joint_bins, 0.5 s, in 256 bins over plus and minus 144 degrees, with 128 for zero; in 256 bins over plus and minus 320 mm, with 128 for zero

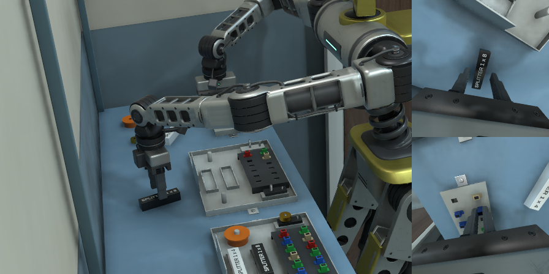R joints 80 82 -99 119 -101 75 -51, 338 -358 40, 0 0 -100, 100 0 0, 12. L joints 84 -1 -101 47 -87 78 -119, 550 3 43, 0 0 -100, -23 97 0, 46. Torso joints 439. Base. Camera 579 1427 897, -10 -88 -46, -98 16 -10

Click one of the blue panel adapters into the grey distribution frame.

136 119 127 137 131 134 145 18 128 128 128 128 128 128 128 107 128 128 128 128
